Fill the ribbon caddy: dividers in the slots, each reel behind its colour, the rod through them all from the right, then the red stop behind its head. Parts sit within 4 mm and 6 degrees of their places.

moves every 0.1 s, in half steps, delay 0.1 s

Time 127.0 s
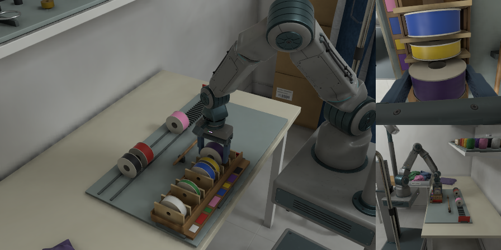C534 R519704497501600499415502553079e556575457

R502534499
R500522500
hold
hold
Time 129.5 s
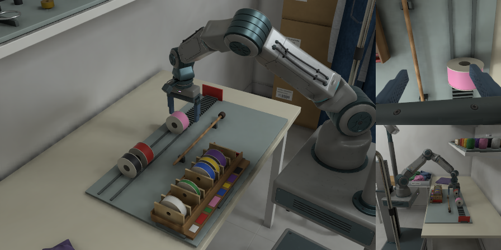C534 R492695549501600498415502553096e535592486

R470518566
R478518547
R488512524
R496508508
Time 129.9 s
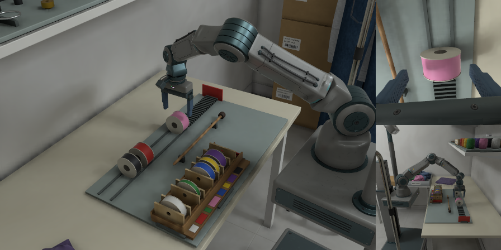C534 R488699559501600497415502553096e531600495

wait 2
R500500500
hold
R500502500
R498518501
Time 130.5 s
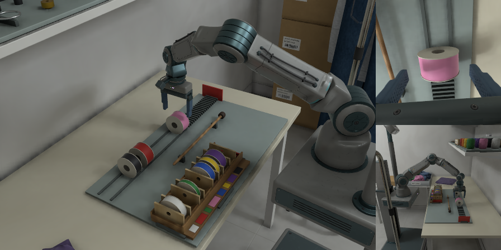C534 R488699560500600498415501553096e531600495

R500536503
R500548503
R500550500502500499500
R502546499
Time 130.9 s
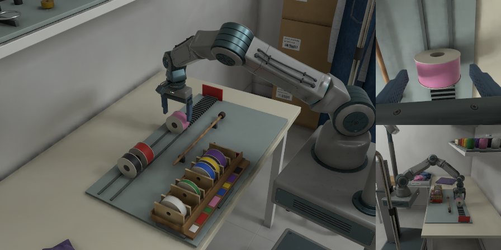C534 R487707560500600498415501553096e528605497

R500538500
R501522502
hold
hold
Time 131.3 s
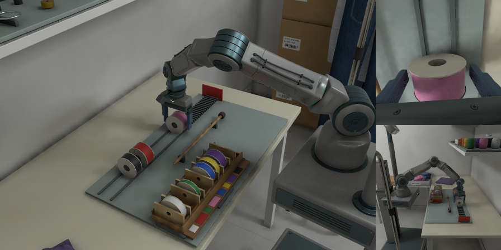C534 R488713560501600498415502553096e527607498

R500500500500498500474
R500500500
R500500500500500500500
hold
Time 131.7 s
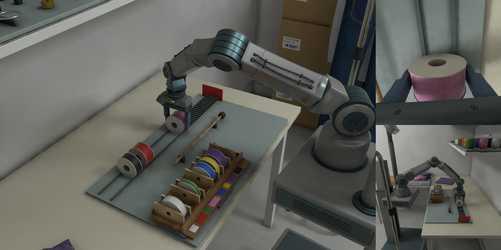C534 R488714560501600498415502552079e527607498

hold
hold
R500478497
R501456489e508476481
R508448461e514460459
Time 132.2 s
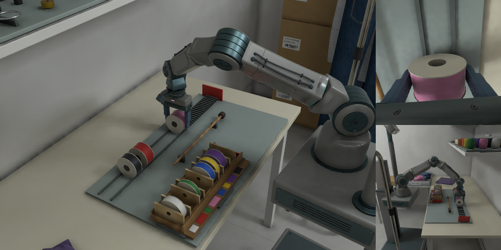C534 R487711559501600498415502552079e528607497

R514454429e521450441
R518460408e527444426
R519466397e531446423
R521470393e536448422
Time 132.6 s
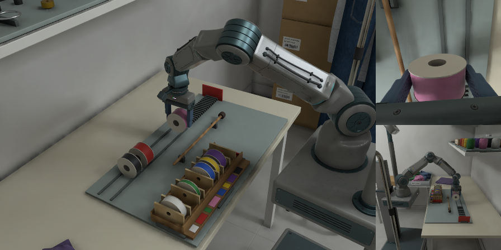C534 R491701541501600499415501552079e534593481

R521470393e540452424
R521468393e545456427
R518470393e549458429
R520470394e553462434
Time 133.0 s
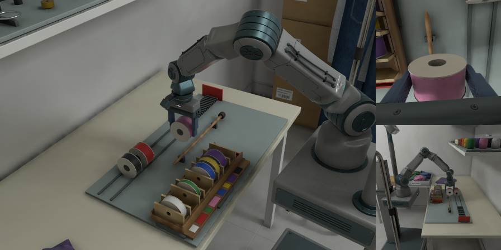C534 R495694518501600499415501552079e543584466

R521468393e555464437
R521468393498500501500e559466439
R518470393e560468444
R518470393
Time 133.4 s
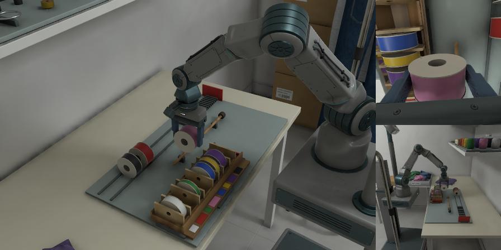C534 R500687496500600499415501552079e556576453

R520474394
R517496401
R515522415
R509542445
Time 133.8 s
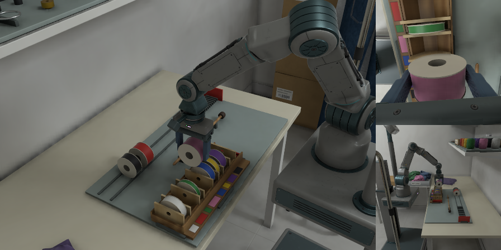C534 R503686475501600499415501552079e565574443

R503548475
R501534494
R500516500
hold
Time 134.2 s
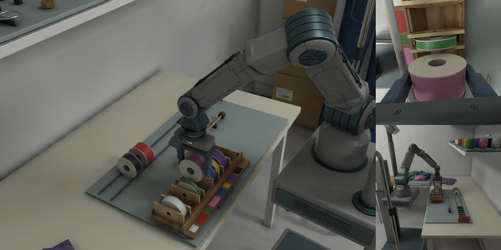C534 R504693472501600499415501552079e563576442

hold
hold
R500508500
R500518500
R498522501
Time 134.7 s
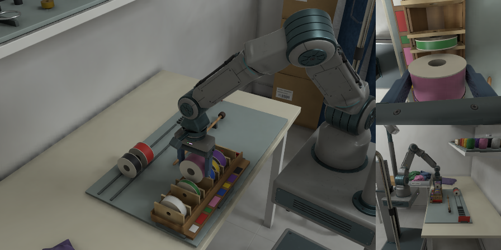C534 R504694472501600499415501552079e562577442

R498522501
R500532500
R500542500
R500546500e473528491
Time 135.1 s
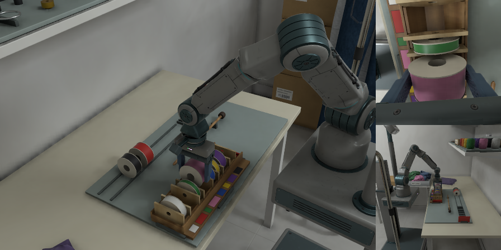C534 R504700472501600499415501552079e559580441

R500544500e475528491
R500534500e480522497
R500522500e487512500
R500510500e493504500
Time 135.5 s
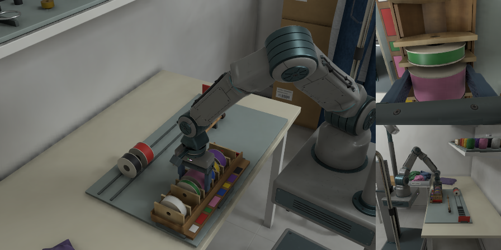C534 R504710472501600499415501552079e553585440

Re498502501
hold
hold
R500500500500500500500
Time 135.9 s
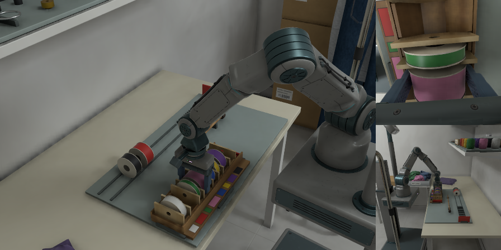C534 R504710472501600499415501552079e553586440

hold
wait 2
R500500500500500500517
hold
hold
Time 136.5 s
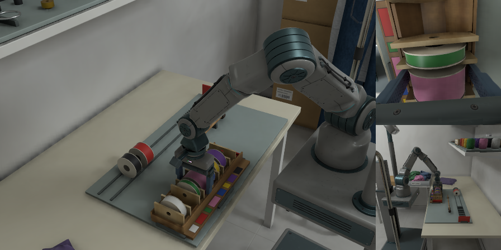C534 R504710472501600499415501552096e553586440

hold
R500498500
R500484500
R500466500
R498442504
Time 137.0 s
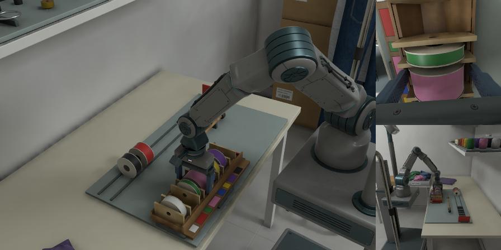C534 R504707471501600499415501552096e555584440

R490426510
R467430526
R443446544
R427470559
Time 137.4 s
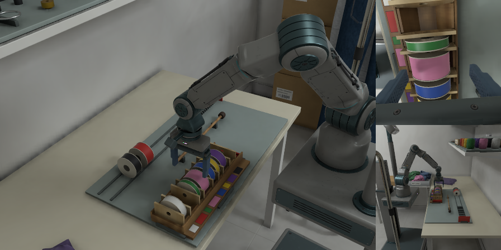C534 R497693477501600499415501552096e557580443

R420490567e439538529
R420502569e433548534
R421506571e435548543
R424508571e437550549
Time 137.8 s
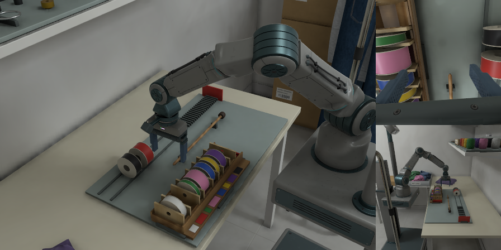C534 R482692489501600499415502552096e547586448

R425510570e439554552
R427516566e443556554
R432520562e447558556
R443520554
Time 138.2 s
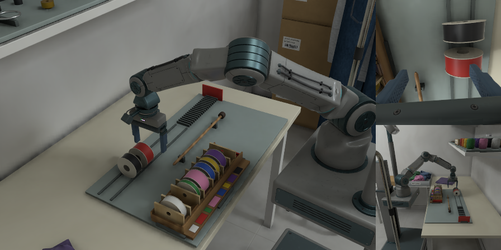C534 R464695505501600499415502552096e532601462

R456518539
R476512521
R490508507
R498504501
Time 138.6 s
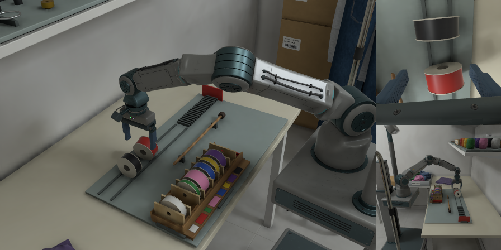C534 R458699511501600499415502552096e527607468

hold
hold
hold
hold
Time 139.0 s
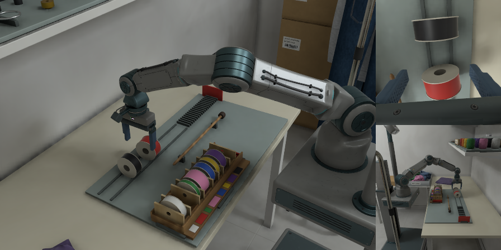C534 R458699511501600499415501552096e527607468

R509490518500492500500
R520484535500486500500
R525492546500484500500
R523508543500486500500
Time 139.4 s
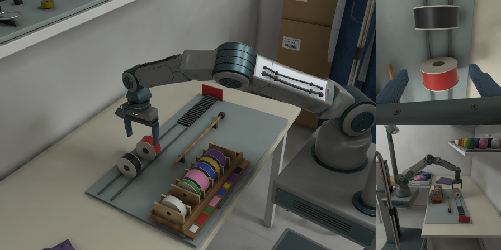C534 R461697517501600499411501545096e528604471

R514512527
R506508511
hold
hold
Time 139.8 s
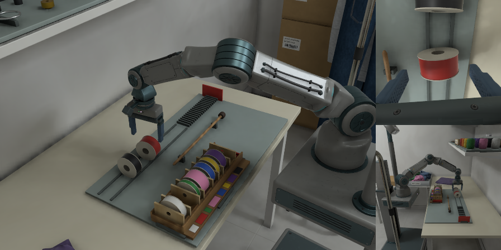C534 R463699520501600498409501542096e528604473

hold
R501518502
R501538502
R501552502
R501552502e486530501
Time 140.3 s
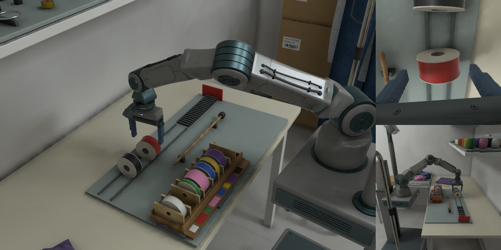C534 R463704521501600499410501543096e526607474

R500548500e487530500
R500538500e490524500
R500522500
hold
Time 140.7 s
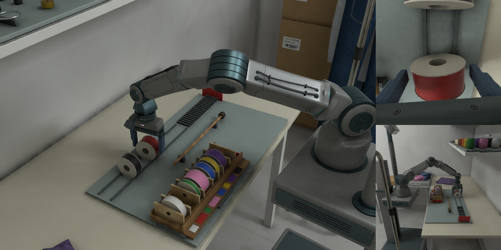C534 R463713521501600498410501543096e524612474

hold
R500498500500500500474
hold
hold
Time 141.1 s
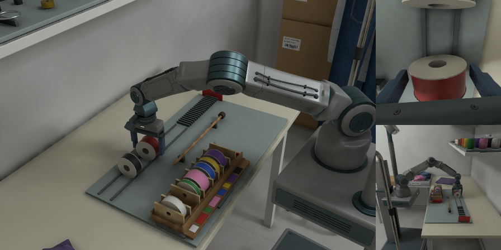C534 R463714521500600499410501543079e524612474

hold
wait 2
R502480499
R504460492
R516448468
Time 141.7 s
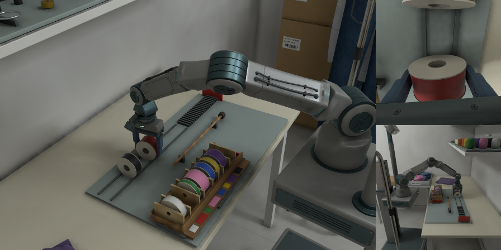C534 R463711521501600499410501543079e525610473

R526448442500502500500
R536454422499504498500
R541460413499504498500
R543464409500504500500
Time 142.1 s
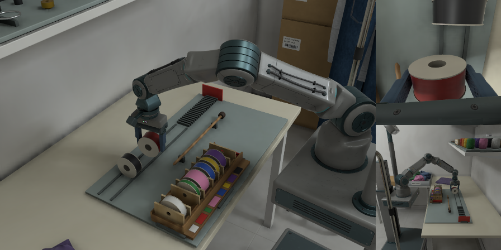C534 R468702510500600498410501544079e531601465

R544464406500506500500e552456430
R544464406
R542464407500504497500
R543464409500506500500
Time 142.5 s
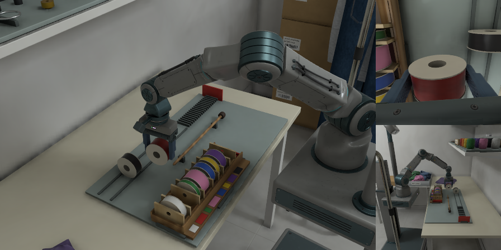C534 R478693488500600499412501547079e545588448

R543464409500506500500
R542464407
R541470408499504498500
R540494414499504498500
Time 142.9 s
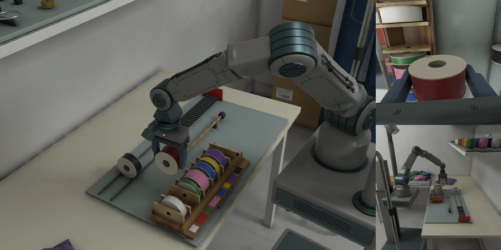C534 R488686468501600499413501550079e559581439

R534520426500504500500e534502459
R522540453
R510546480
R502532496
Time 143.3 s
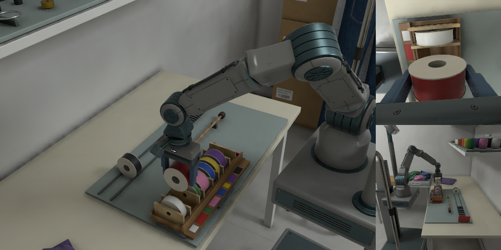C534 R494691455501600500415501552079e562583433

R500514500
R500504500
hold
hold
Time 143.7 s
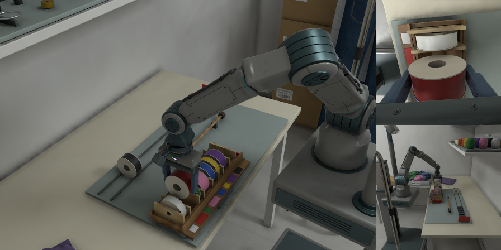C534 R494694455501600499415501552079e562583433

hold
R500508500
R499516498
R499522498
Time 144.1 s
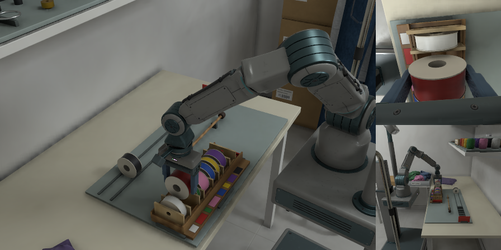C534 R494695455501600499415501552079e561584433

R500524500
R500532500
R500542500
R498546501
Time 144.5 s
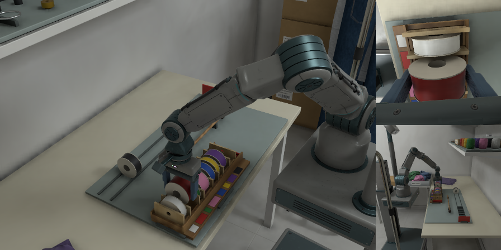C534 R494701455501600499415501552079e559586432

R501544502
R500534500
R500522500
R500510500
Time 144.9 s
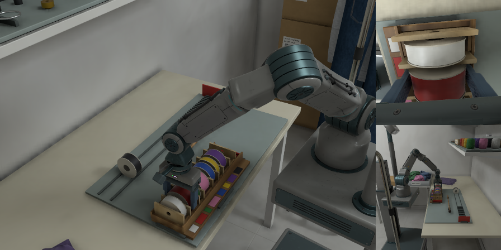C534 R493710455501600499415501552079e554591432

hold
hold
R500502500502500499517
hold
R500502500500500500500
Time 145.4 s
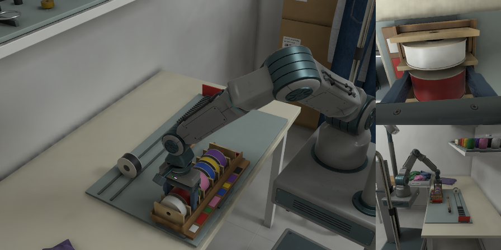C534 R494711455501600500415501552096e554592431

R500500500
R500490500
R500470500e515486496
R497446502e523476500
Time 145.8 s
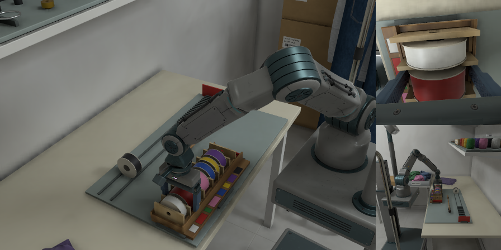C534 R493709455501600500415501552096e555591431

R493426508e526468508
R474426522e511476517
R449440542e482496526
R431464561e456516534
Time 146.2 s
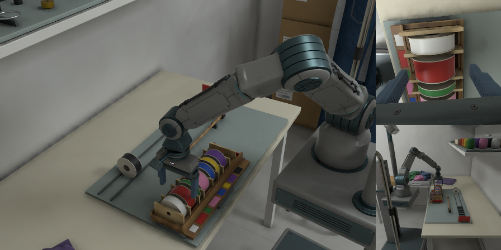C534 R491696457501600500415501552096e558586433

R425486570e442530539
R426500574e436538544
R424506576e434542548
R426508577e436546552
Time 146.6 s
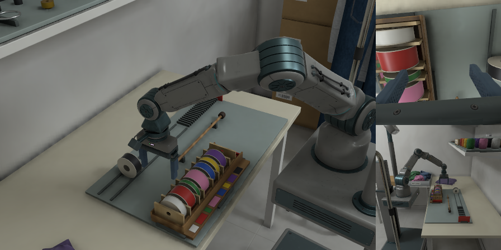C534 R476692470501600499415501552096e547591441

R429510578e440550556
R432514575e442552559
R434516571e446554561
R442518559e455552557
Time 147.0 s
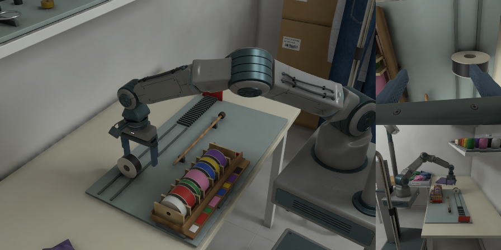C534 R458695489502600499415502552096e531605456

R455520547e465546547
R472516529
R487510513
R497506502
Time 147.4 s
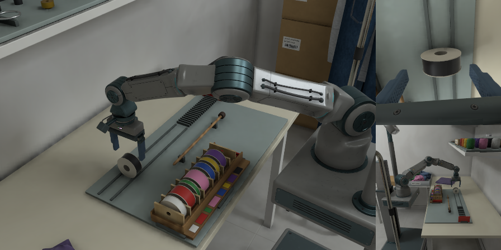C534 R450698497501600499415502552096e526612463

hold
hold
hold
R500516500
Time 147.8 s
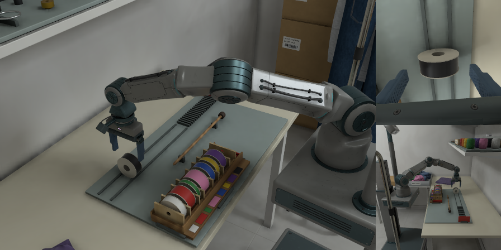C534 R450699497501600499415501552096e526612463

R500536500
R500552503499502498500
R501554502
R500548500
